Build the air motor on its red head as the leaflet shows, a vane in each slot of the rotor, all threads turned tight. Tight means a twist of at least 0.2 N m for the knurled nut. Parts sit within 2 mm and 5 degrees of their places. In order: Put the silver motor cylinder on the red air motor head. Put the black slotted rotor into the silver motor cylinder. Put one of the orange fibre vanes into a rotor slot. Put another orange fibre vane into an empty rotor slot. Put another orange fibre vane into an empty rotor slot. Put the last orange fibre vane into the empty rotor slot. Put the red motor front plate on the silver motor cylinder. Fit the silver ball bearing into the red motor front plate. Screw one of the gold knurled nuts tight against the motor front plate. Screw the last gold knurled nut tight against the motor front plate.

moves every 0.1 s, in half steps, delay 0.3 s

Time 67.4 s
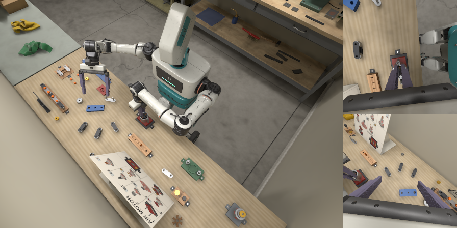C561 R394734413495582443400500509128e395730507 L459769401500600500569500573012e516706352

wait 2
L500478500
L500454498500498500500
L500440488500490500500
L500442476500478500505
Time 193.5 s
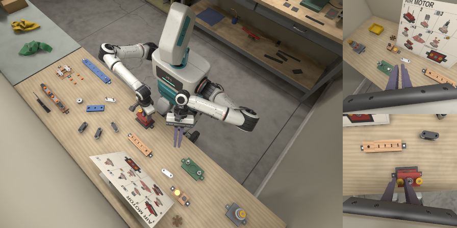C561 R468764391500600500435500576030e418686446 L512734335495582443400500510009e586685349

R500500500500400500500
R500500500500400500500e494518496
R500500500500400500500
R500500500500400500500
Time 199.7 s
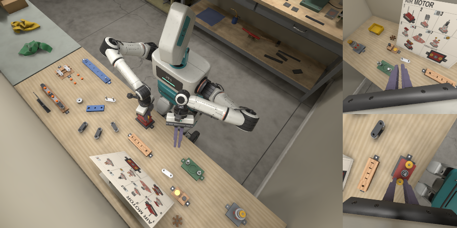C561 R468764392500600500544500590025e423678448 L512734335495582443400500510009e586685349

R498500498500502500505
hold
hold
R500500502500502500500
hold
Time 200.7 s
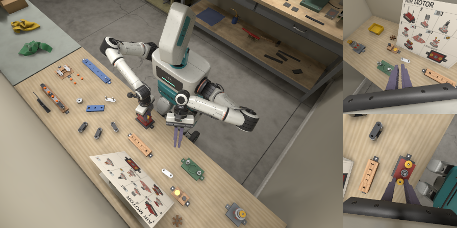C561 R468764392500600500546500589030e423677449 L512734335495582443400500510009e586685349

R500438516500468500500
R502442524500454500500
R501450528500444500500
R501458528500442500500
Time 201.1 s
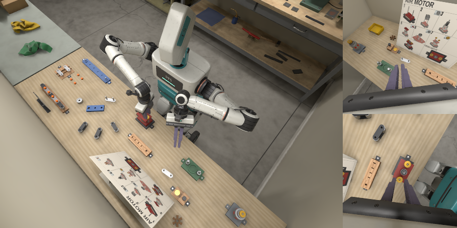C561 R468756393500600500541500591033e423675451 L512734335495582443400500510009e586685349

R499462526502446500500
R500470522502458502500
R502480514500472500500
R502490508500484500500
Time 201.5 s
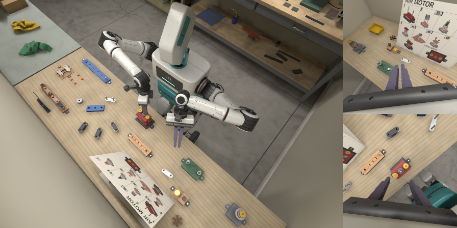C561 R468744398500600499502501600070e420674456 L512734335495582443400500510009e586685349

hold
hold
hold
hold
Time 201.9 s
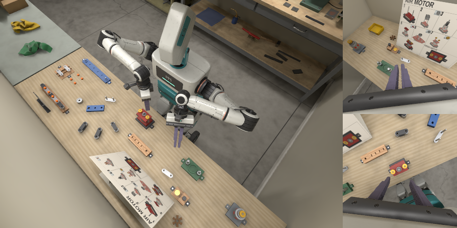C561 R468739402500600500478500598070e418674458 L512734335495582443400500510009e586685349

hold
hold
hold
hold
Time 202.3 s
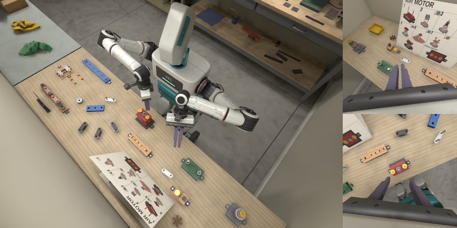C561 R468740402500600500478500598070e419674458 L512734335495582443400500510009e586685349

hold
hold
hold
hold
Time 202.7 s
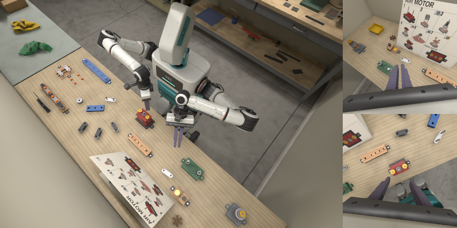C561 R468740402500600500478500598070e419674458 L512734335495582443400500510009e586685349

done
